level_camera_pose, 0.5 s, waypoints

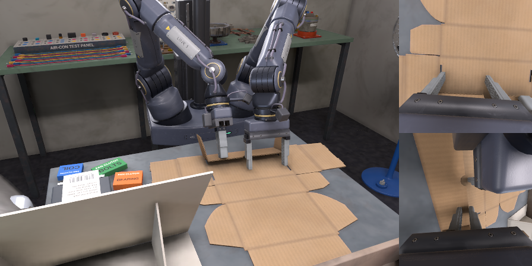R 61 458 739, 10 87 -49, 15 -50 -85, 15. L 182 478 721, 5 96 -29, -98 0 -17, 90. Base. Camera 495, 0 47 88, 100 1 0
R515615435510587451515450415015 L545620430505596471402500483090 B500500500

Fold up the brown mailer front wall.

R512601449512596474497474403016 L545625431504597474401500484090
